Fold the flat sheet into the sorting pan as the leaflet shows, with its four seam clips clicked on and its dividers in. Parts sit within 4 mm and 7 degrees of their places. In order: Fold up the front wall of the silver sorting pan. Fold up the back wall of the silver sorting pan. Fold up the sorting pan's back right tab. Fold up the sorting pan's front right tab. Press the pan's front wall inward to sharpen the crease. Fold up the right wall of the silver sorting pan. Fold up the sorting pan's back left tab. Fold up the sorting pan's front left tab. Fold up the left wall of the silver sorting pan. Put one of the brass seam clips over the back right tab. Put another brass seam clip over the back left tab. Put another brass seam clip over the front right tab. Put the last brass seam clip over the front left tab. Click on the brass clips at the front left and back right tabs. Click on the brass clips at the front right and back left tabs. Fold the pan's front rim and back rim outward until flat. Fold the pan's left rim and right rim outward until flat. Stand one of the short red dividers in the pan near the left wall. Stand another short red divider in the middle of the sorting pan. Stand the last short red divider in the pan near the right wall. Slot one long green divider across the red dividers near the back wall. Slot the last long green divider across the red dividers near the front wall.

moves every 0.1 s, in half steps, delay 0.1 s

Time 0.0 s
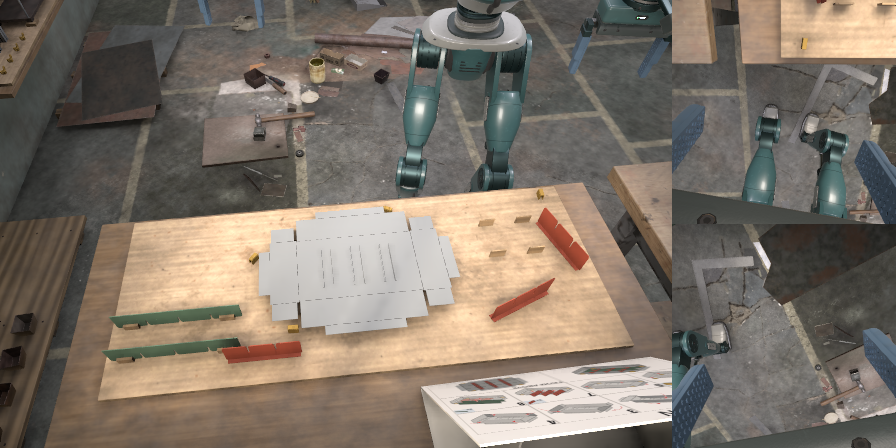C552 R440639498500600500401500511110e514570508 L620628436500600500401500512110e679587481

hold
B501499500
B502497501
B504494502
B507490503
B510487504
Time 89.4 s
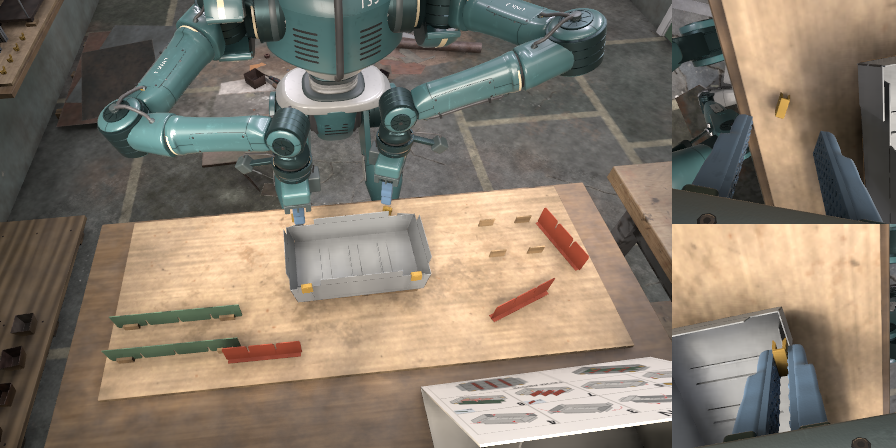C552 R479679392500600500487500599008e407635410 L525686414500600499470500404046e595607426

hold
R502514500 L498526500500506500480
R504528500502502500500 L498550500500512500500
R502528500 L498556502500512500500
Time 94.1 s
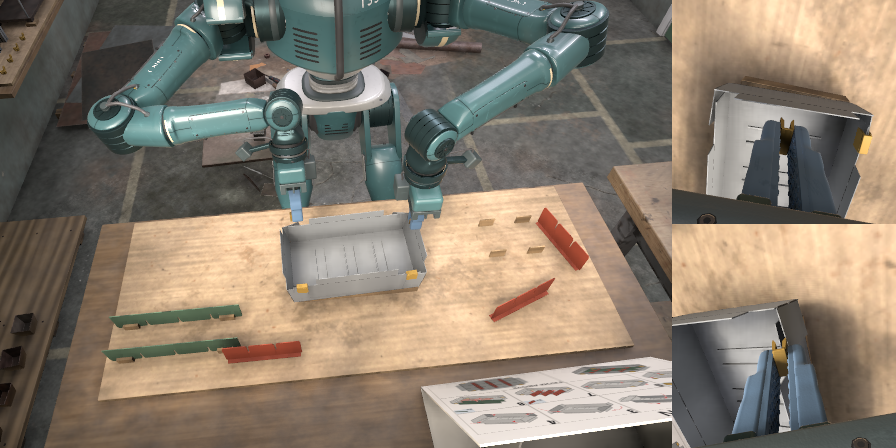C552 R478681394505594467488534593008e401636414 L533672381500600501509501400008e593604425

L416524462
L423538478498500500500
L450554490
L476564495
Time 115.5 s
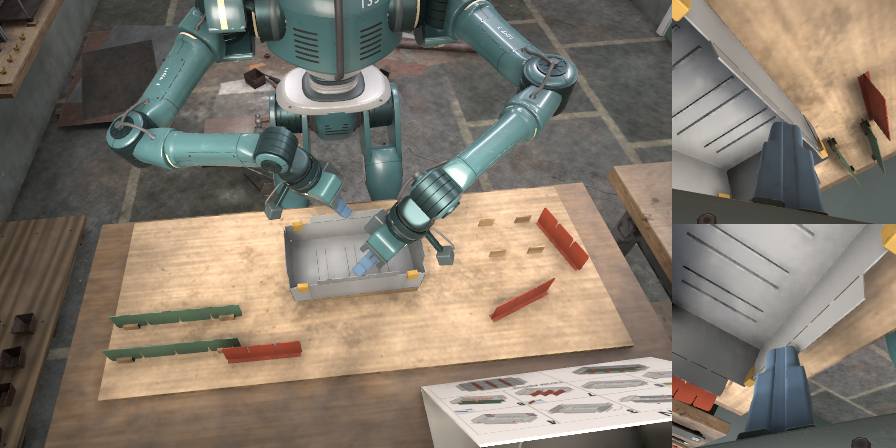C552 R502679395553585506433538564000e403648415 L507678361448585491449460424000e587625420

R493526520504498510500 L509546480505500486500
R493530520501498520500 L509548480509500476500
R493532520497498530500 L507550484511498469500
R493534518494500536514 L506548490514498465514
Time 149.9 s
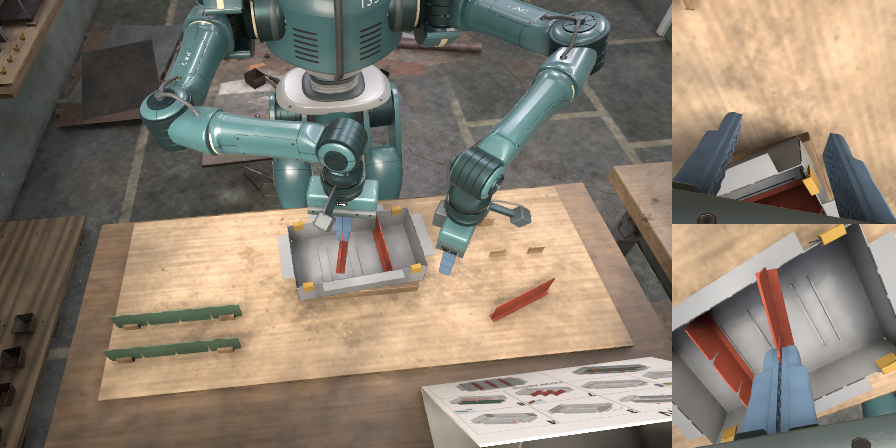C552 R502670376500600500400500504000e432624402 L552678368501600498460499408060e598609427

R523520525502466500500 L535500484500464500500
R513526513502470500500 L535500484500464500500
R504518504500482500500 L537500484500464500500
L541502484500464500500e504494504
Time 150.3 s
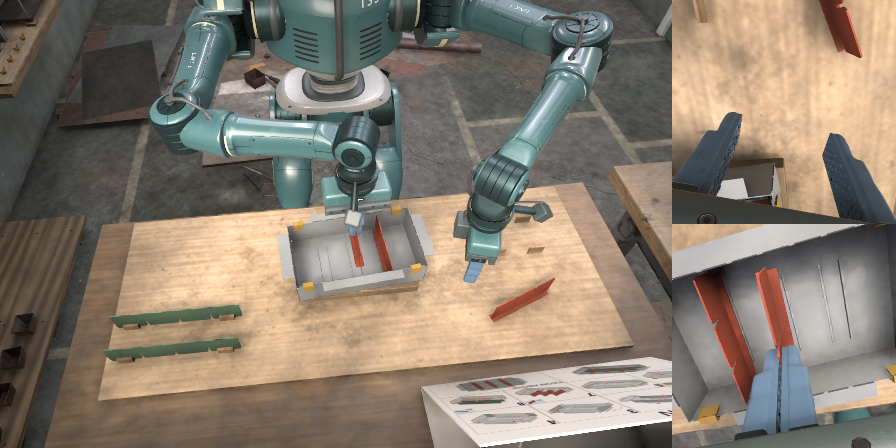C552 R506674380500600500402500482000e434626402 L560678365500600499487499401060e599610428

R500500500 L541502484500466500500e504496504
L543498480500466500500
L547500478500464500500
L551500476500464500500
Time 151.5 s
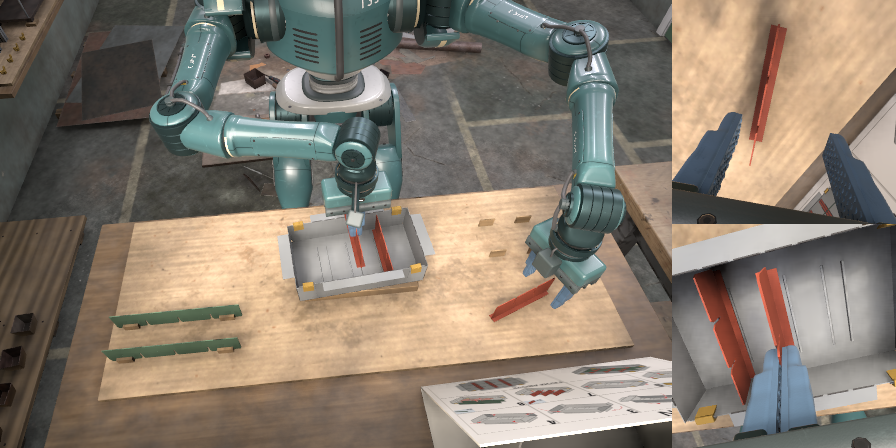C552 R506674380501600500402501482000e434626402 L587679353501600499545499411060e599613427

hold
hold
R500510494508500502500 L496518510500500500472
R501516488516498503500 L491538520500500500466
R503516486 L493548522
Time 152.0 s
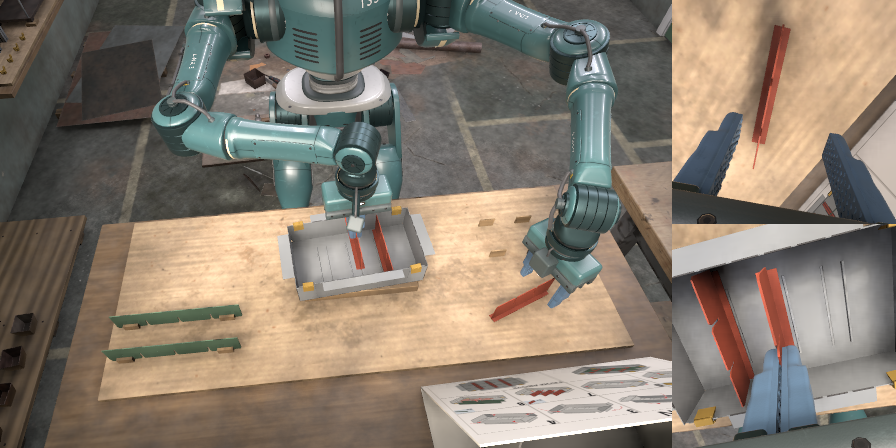C552 R506676379499600506402501482000e436627401 L586683355501600499545499411050e600614428

R503510488502500500500 L493544518
R500512494494500500500 L495538512
R500516502490500498500 L498534504
R500524504490500498500 L500534500
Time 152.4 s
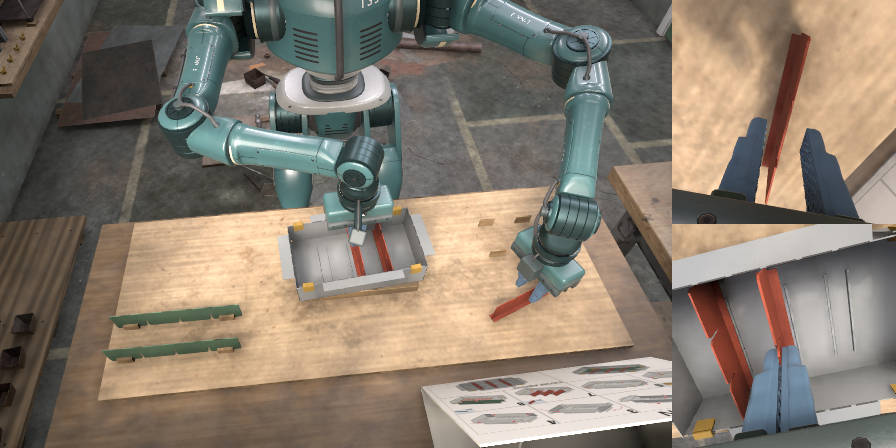C552 R506679377500600505402500481000e437628402 L585691357501600499545499411026e602617429

R498532502494500498500 L500530500500500500474
R500536502 L500516500
R500538502
R500530502
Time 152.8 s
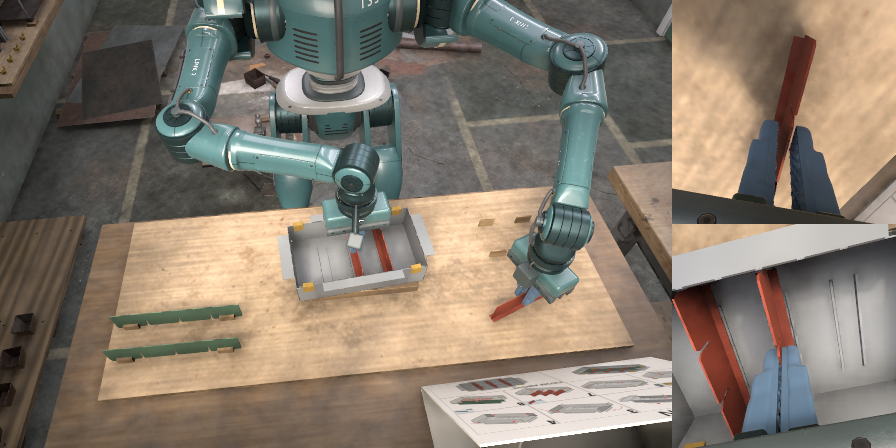C552 R506687378501600501402501482000e435632402 L585696357501600499545499411002e601620428

R500520500 L500500500
R500518500
R500516500
R500510500
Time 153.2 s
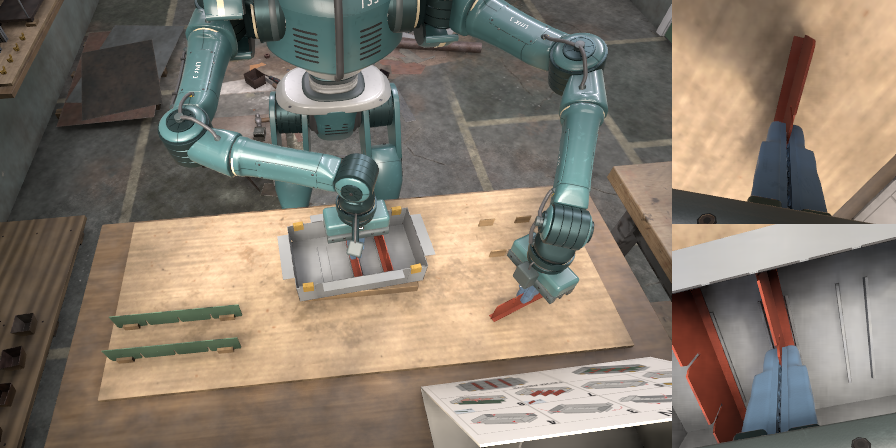C552 R506690378501600501402501482000e435634402 L585696357501600499545499411000e601620428

hold
hold
R500506500 L496478500500502500500
R500504500500500500524 L488454501500506500500
L468446504500518500500e498464500
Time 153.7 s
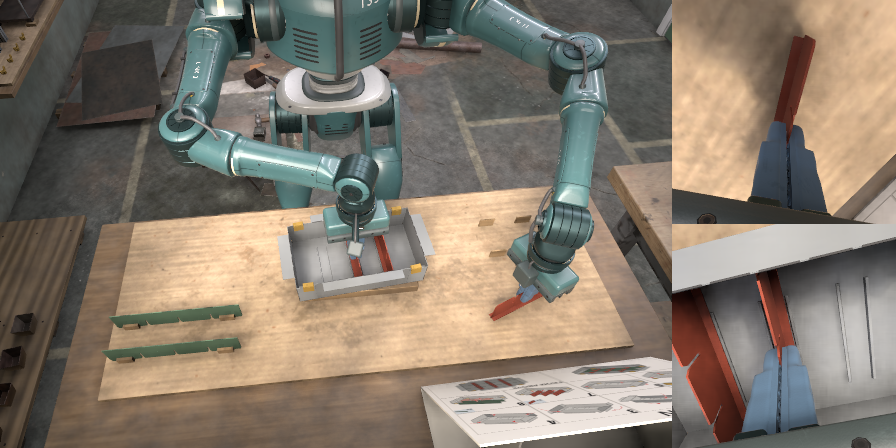C552 R506690378501600501402501482000e435634402 L584692358501600499544499410000e602617429

R500502500 L449450510500530500500
L437450511500536500500
R500494500 L437452513500536500500
R500474500 L437456513502534500500
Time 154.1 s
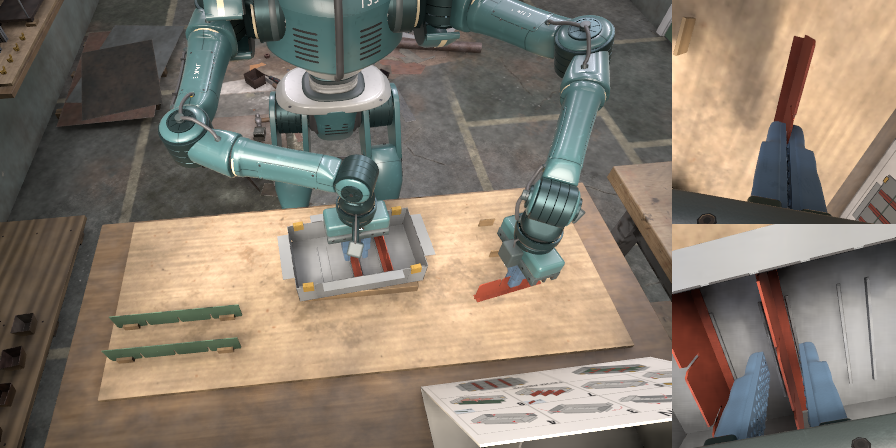C552 R506691378501600501402501482024e435634402 L575682359501600498526498403000e601612429

R496454500500502500536 L439458511502534500500
R484452493500510500500 L441464511500536500500
R469462487500520500500 L443472511500536500500
R455478482500528500500 L445480511502534500500
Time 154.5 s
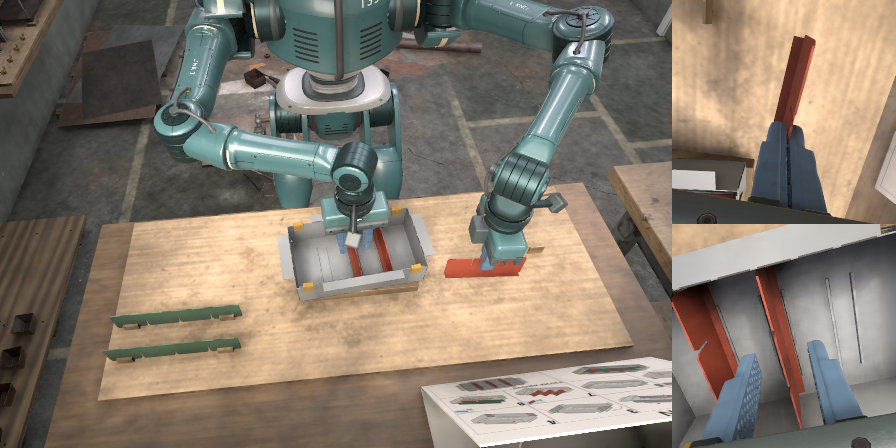C552 R504682377501600501401501487044e432629402 L560673363501600498496499400000e597606427

R447492477500534500500 L445484511500536500500
R443498477500536500500 L447488510500536500500
R445498477500534500500 L449490510500536500500
R447498477500534500500 L449494510502534500500
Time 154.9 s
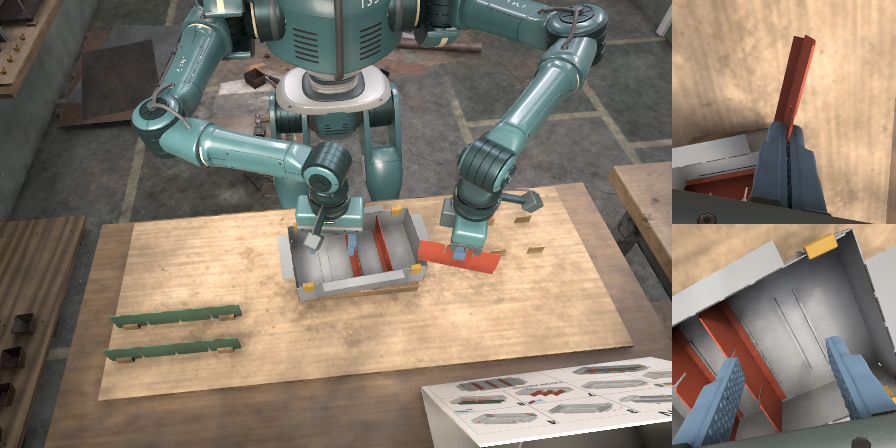C552 R493680373501600501400501509060e425629403 L549669365501600499472499404000e594605425

R449500480500536502500 L451498512502534500500
R449500480500536502500 L451500512500536502500
R451500480500534500500 L451500510500536502500e476494489
R453500480500534500500 L452500508500534500500
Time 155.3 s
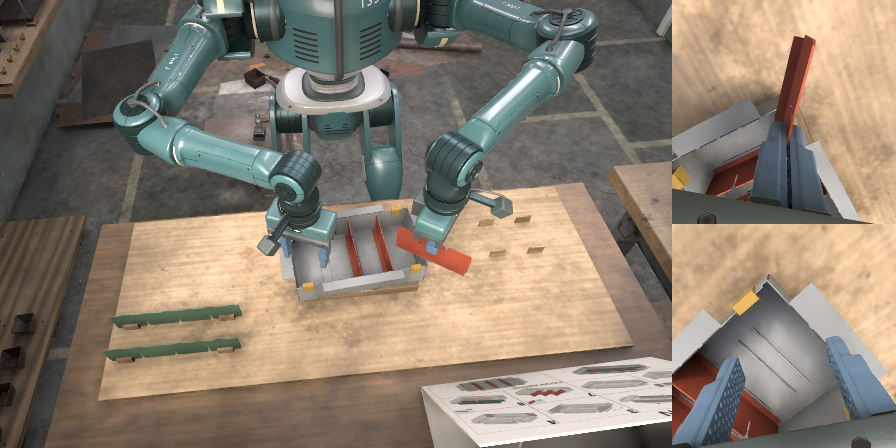C552 R480680368501600500408500539060e415629406 L537669368500600499444499417000e588605422

R455500480500536500500 L449500510500534500500
R455500482500536500500 L447502512500536500500
R455500482500534500500 L445502511500536500500
R457500482500534500500 L441504511500534500500
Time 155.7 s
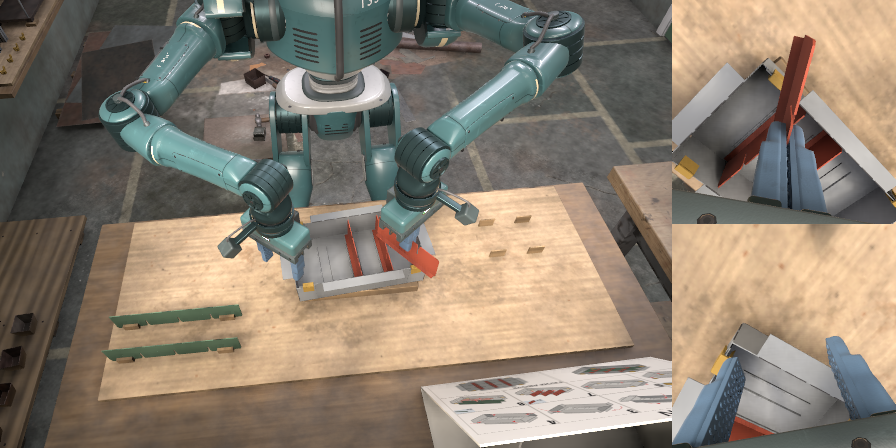C552 R470680364501600501422500562060e409629408 L526669370500600499424500435000e581605419

R457500482500536500500 L435506513500534500500
R455500482500536500500 L427508515500536500500
R451500480500534500500 L421510516500534500500
R449500478500534500500 L415512518500532500500
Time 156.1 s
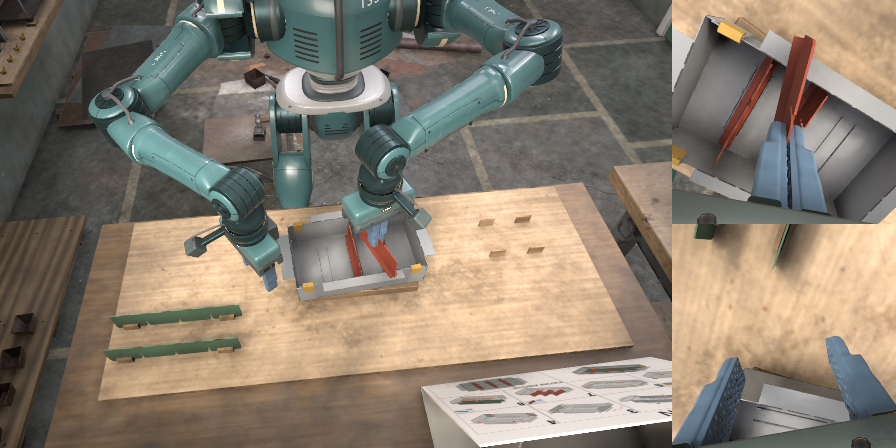C552 R460680360501600501441500581060e404629410 L511671373500600499409500458000e570607415

R447500477500534500500 L413514518500530500500
R441500475500536500500 L425514517500526502500
R435500473500536500500 L445510511500520502500
R423498468500534500500 L472504505
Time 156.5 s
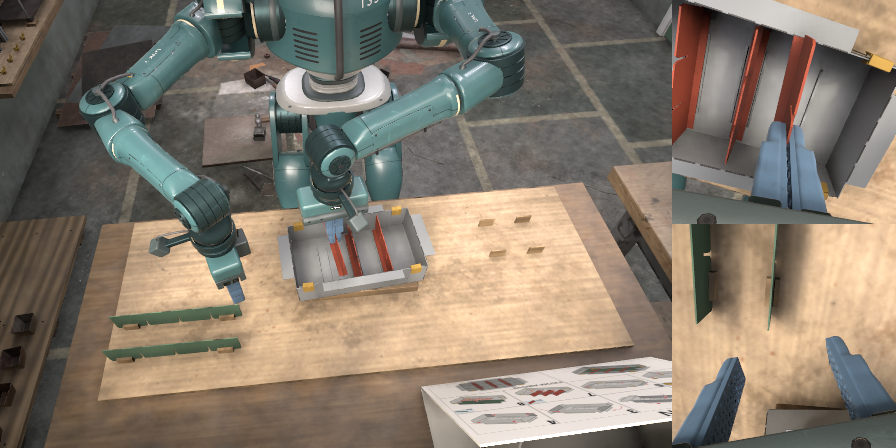C552 R449680355501600501462500593060e401629412 L495673377500600499403500477000e560609413

R418500466500532502500 L490500502500502500500
R427500471500528502500
R447500477498520500500 L500500500
R473498489498510500500
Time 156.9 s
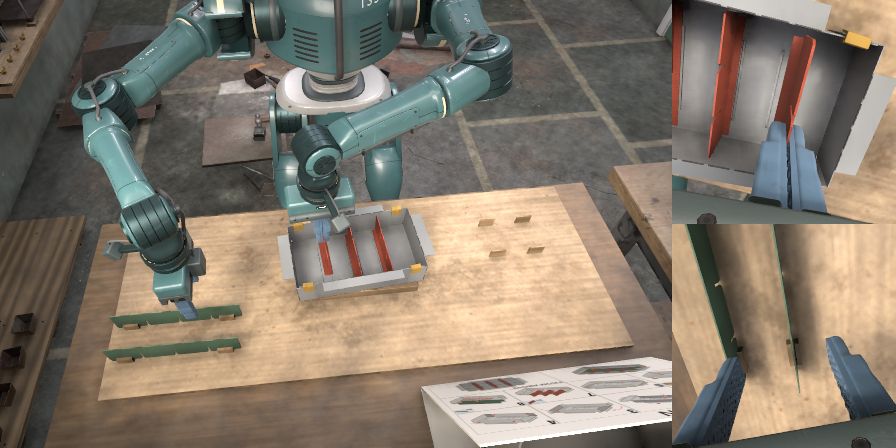C552 R431680348501600501488499599060e397628415 L491674377500600499402500481000e557610413

R492500498
hold
hold
R500500500
R500502496500500500470 L500502500
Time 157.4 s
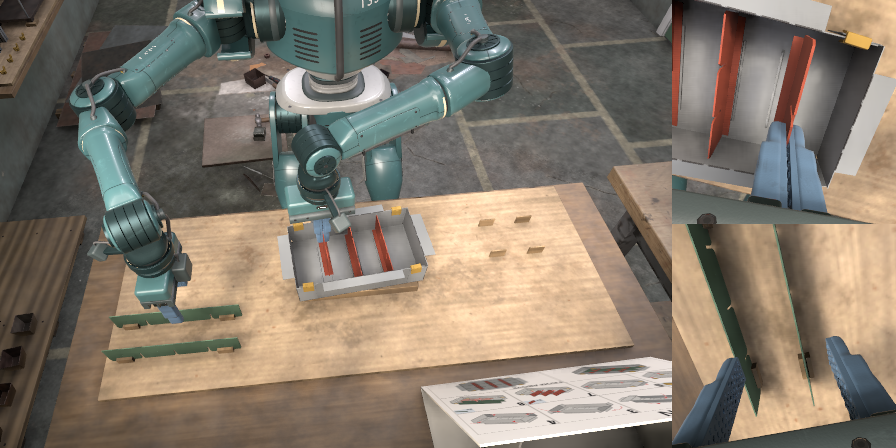C552 R429680347501600500490500600060e397628415 L491674377500600499402500481000e557610413

R503512482 L500510498508500500500
R504524468 L500520496514500503500
R504532456 L498518492510500502500
R504534452500500500488 L501512488
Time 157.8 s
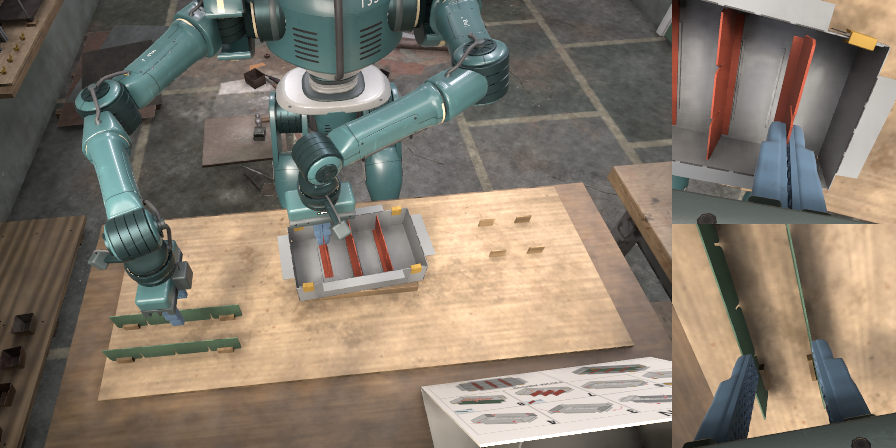C552 R429683342501600500490500600032e403629411 L491677376499600506402500481000e555613412

R506534460 L502512494494500498500
R503532470 L500516500490500498500
R501532482 L500524504490500498500
R500532492 L500532504e500504500
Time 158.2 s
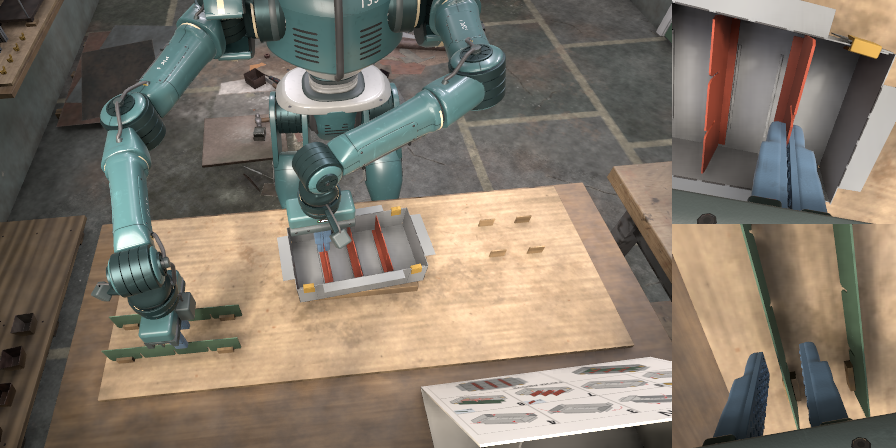C552 R430691334501600501490500600024e413632407 L491680376500600501402500481000e555614412

R500530498 L500536502498500500500
R502526500500500500476 L500536502
R502516500 L500530502
L500522502
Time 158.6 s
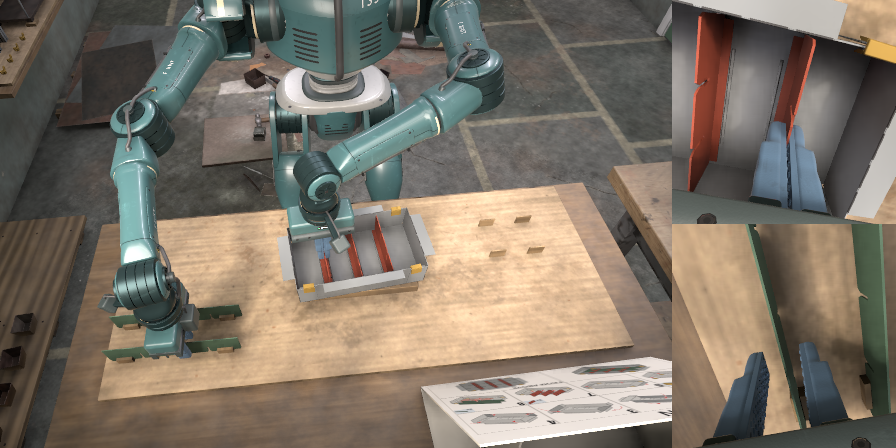C552 R430697334501600501490499600017e415634406 L491688376501600500402501481000e555617412

L500518500
L500516500
L498512500
hold
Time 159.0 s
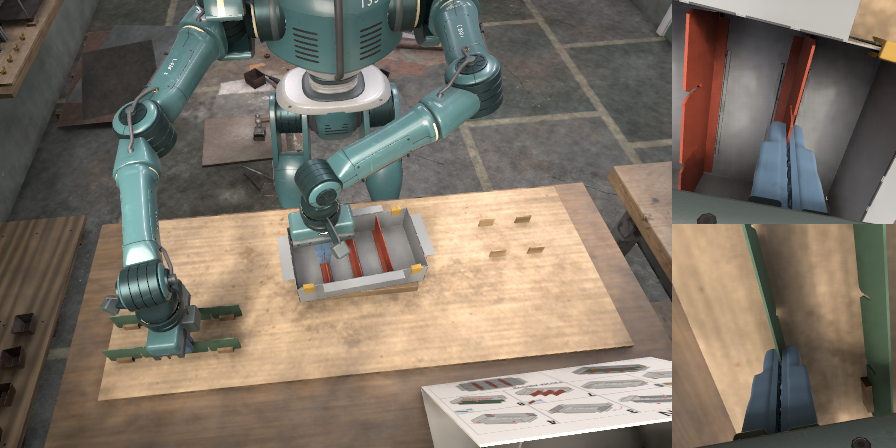C552 R430697334501600501490499600000e415634406 L491690376501600499402500481000e554618412

hold
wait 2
R498502498
hold
hold
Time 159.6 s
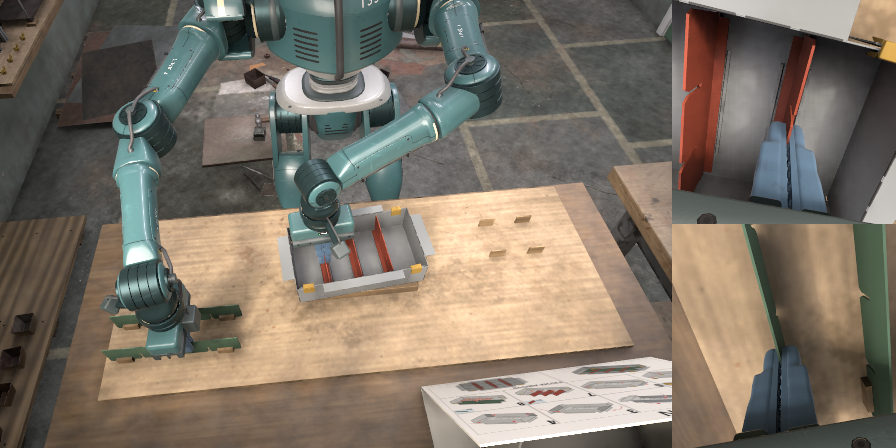C552 R430697334501600501490500600000e415634406 L491690376501600500402501481000e554618412

hold
R500476498 L498506500
R506452500 L498504500500500500524
R527442513 L500502500
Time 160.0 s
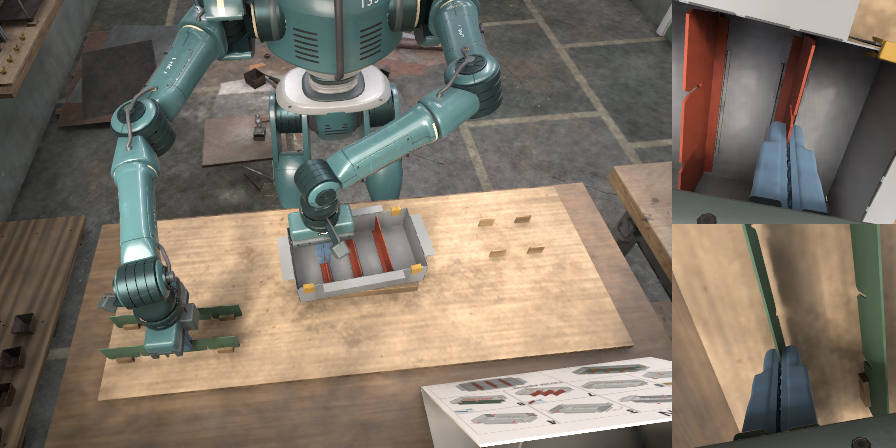C552 R430692334501600501490499600000e414632406 L491690376501600499402501481005e554618412

R555444527498498500500
R572448537
R580452542500498500500 L500494500
R586460544502496500500 L500474500
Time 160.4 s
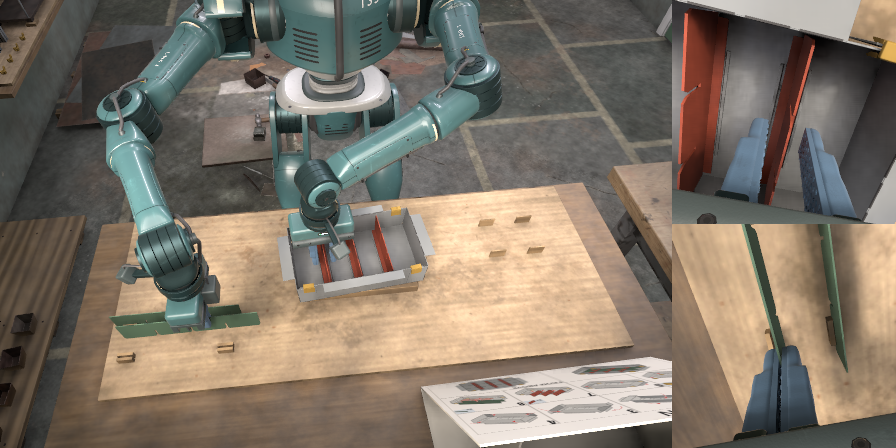C552 R443682340501600499489501599000e410629407 L491690376501600500402501481024e554618412

R590466546 L504452502500500500516
R592476548500498500500 L526448511
R594486548500496500500 L553456523
R596494547 L577470532
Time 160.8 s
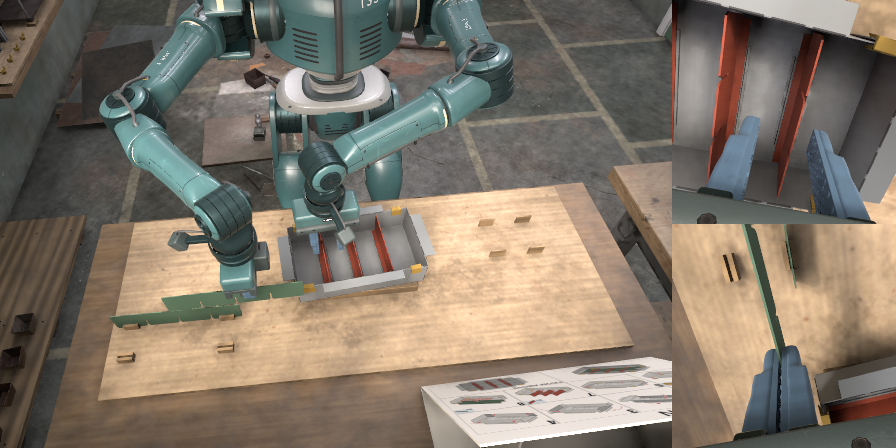C552 R465675351501600500486500599000e414627406 L497680379501600499402501481040e562611413

R596498547500496500500 L590480538
R594500548500496500500 L598484541
R594500548500496500500 L598484541e596478539
R592500546 L598484541e594480546
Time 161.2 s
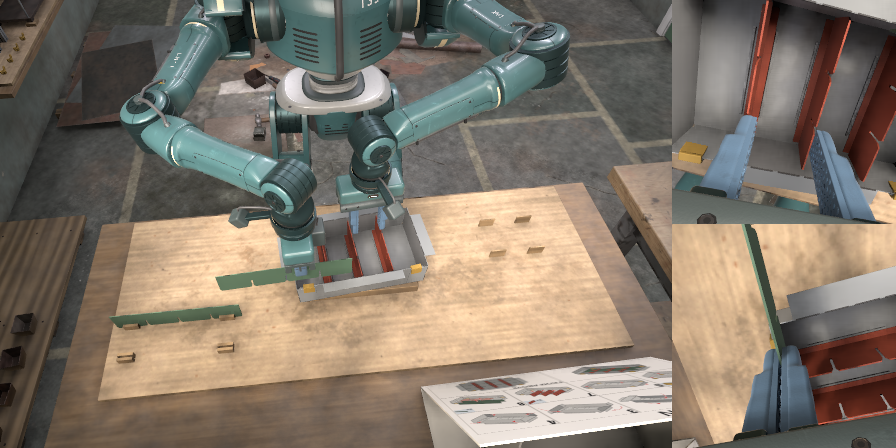C552 R487674362500600500484500599000e425627403 L517676387501600499402500481040e584606420

R588500544 L598484543e594486554
R586500542500498498500 L600486543502500500500e589492560
R584500542 L600484541
R572500537500498500500 L600484541
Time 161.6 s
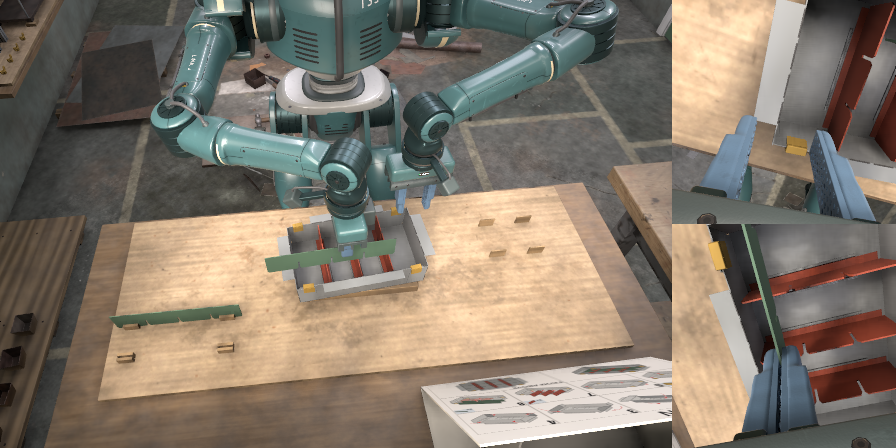C552 R504674370501600500482500598000e434627402 L537672395500600499402500481040e599604429

R555500527 L598486541
R529500513 L598484541
R508500504 L594484540
L579488534e543506574
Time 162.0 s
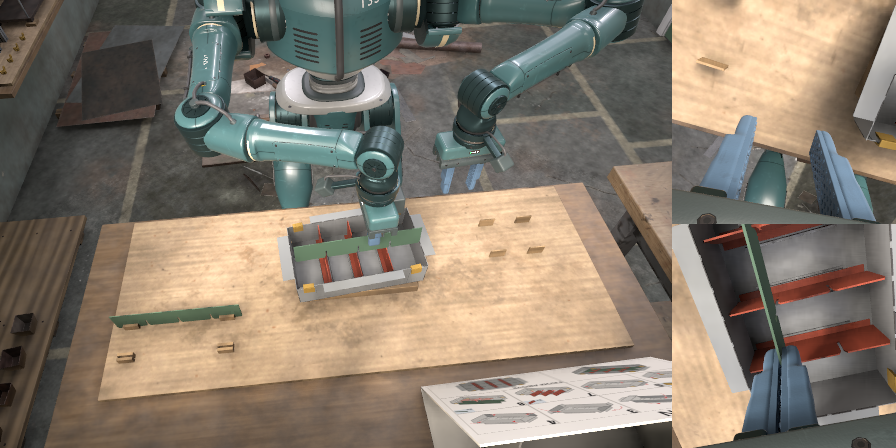C552 R514674375501600500482500598000e444627402 L558669404500600499402500481040e617606447

R500500500 L557490523
L531494511
hold
hold
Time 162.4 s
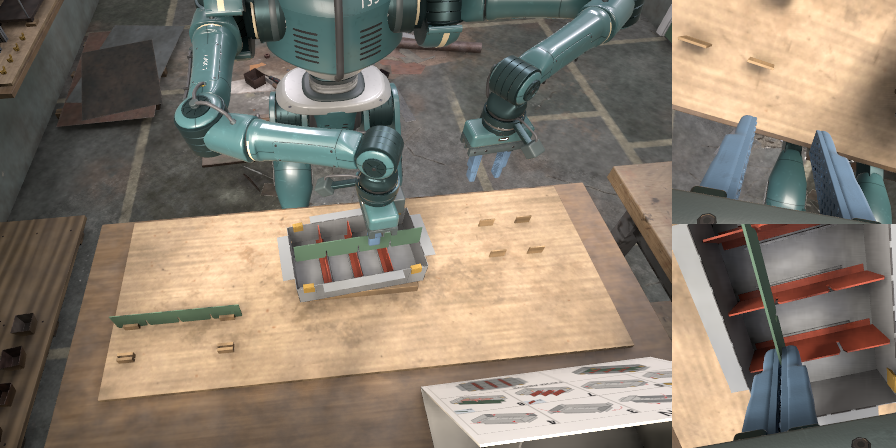C552 R514674375501600500482500598000e444627402 L569667409500600500402500481040e624608460

hold
hold
R496514498500498500500
R494526498
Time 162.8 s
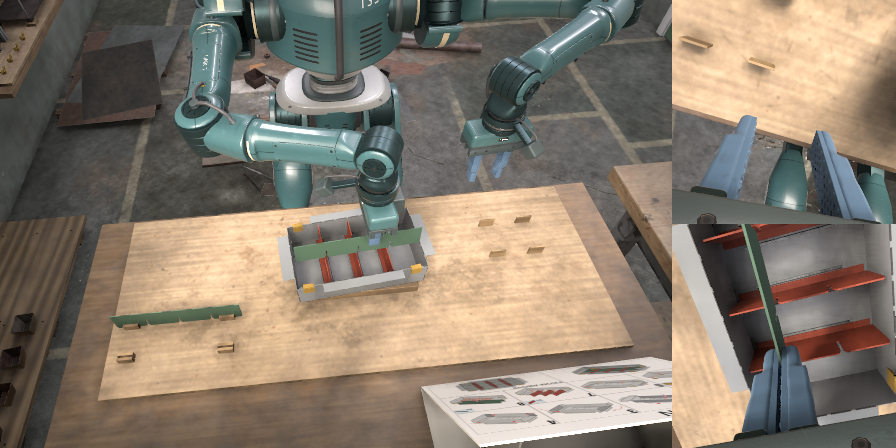C552 R514675375501600500482500598000e444627402 L569667408500600500402500481040e624608459

R496526498
R500520498
R500518500
R500518500
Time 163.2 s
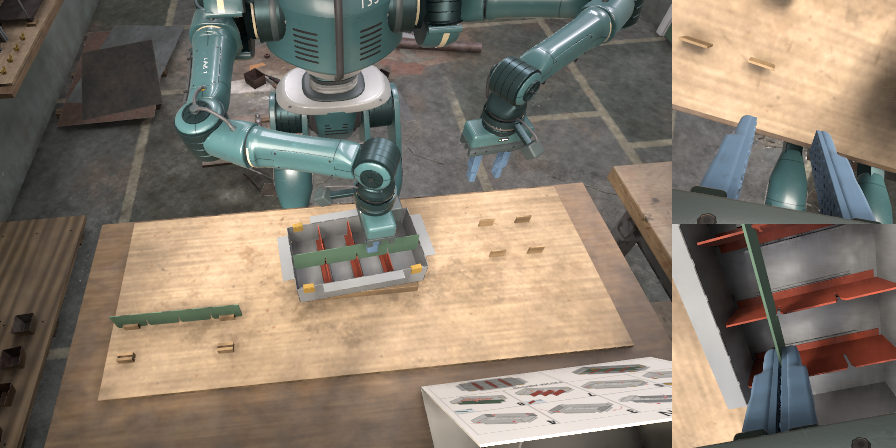C552 R513681375501600500481500598000e443630402 L569667408500600500402500481040e624608459

R500522500
R500526500
R500528500
R500528500
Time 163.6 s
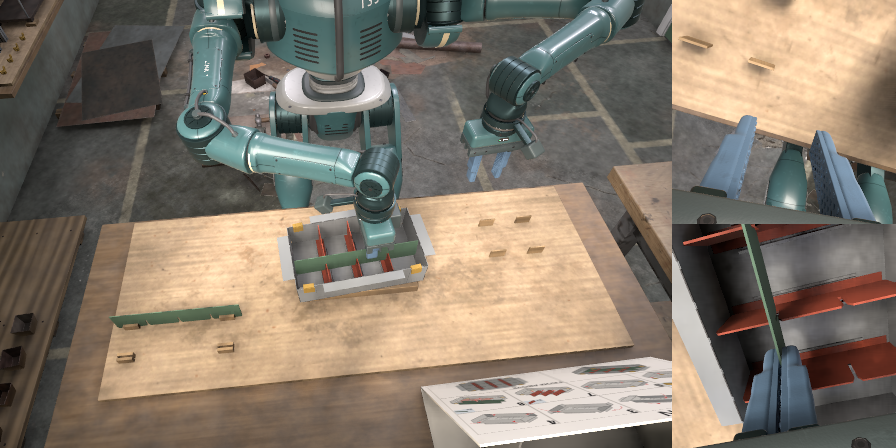C552 R513686374501600500481500598000e443633402 L569667408500600500402500481040e624608459

R500524500
R500518500
R500516500
R500514500
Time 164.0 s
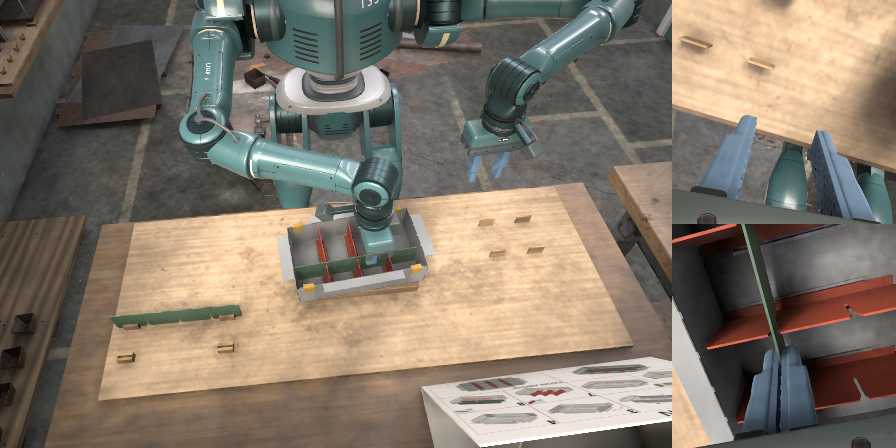C552 R513690375501600500481500598000e443635402 L569667408500600500402500481040e624607459

R500512500
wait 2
R500508500
R500506500502500502524
hold
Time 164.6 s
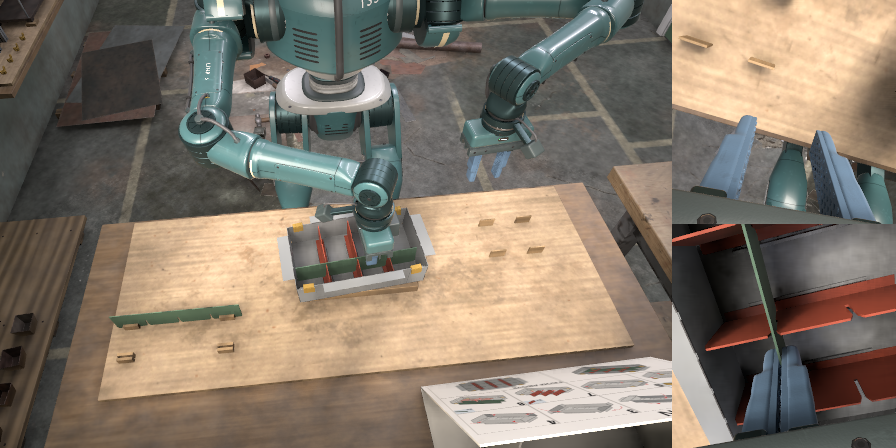C552 R513690374501600500481500598000e443635403 L569667409500600500402500481040e624608459

R500500500500500500500
hold
hold
hold
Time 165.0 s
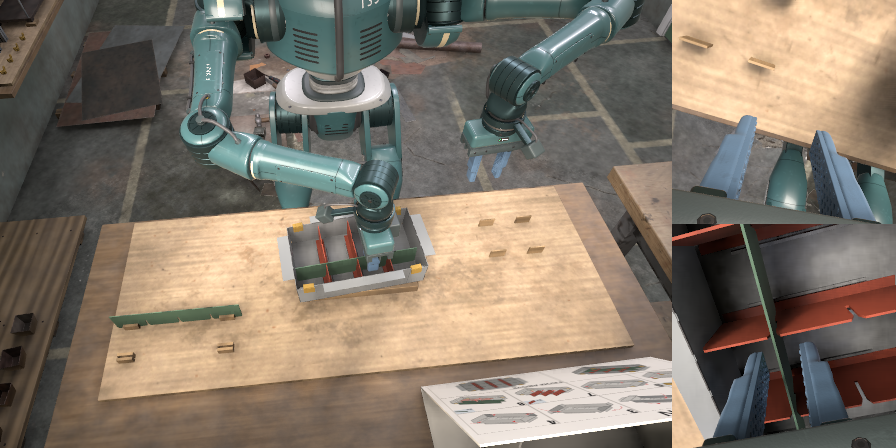C552 R513691375501600500481500598024e444635403 L569667408500600500402500481040e624608459

R500496500
R500476500
R496456500500500500536
R478452493
